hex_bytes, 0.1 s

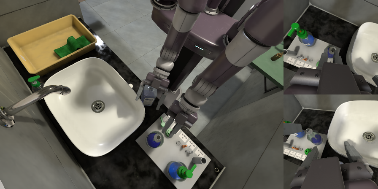R 97 549 217, -29 66 -69, -92 0 39, 88. L 170 525 87, -35 76 -54, -84 0 55, 21. Base. Camera 1476, 11 90 41, 99 -13 0

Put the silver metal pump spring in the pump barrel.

80080080080080080010C7BE72C78D7F381980AC63800800800
